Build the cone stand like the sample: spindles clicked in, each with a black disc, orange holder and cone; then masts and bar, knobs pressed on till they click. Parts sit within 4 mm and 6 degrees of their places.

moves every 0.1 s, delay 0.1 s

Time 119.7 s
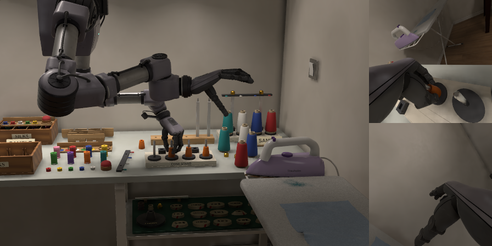C515 R539571586582557489558419510096t515488623i526605624m505606625r484606622l460602603e422558534 L488659725499600500422500563021t515474624i522439625m505437625r488457556l472460551e394596724

L500482501t500501500i500498500m500499500
L499472502t500505500i501495500m500494500
L497464505t500508500i501489500m500490500r500502505l500501504
L489465517t500511500i501487500m500488500r500501505
L479469531500500500500t500507500i501490500r500500506l500501504
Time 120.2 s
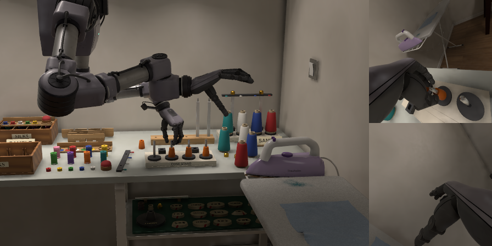C515 R539571586582557489557419510096t515488623i526605624m505606625r484606622l460602603e422558534 L487647726500600500422500563030t515478624i522433625m505431625r488458556l472460551e392595726

L471479542t500503501r500501506l500501504
L469489544500500500500i500498500l500501504
L469496545t500499500l500501504
L468499546r500500502
L468502547r500500501
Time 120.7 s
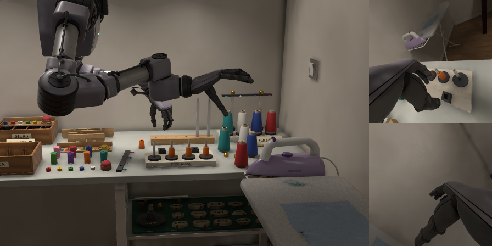C515 R539571586582557490558419510096t515488623i526605624m505606625r484606622l460602603e422558534 L473637746500600500422500563046t515484625i523423625m505423625r489460565l473462558e376576765

L468506546
L469512545
L472519543
L477527537
L481533529
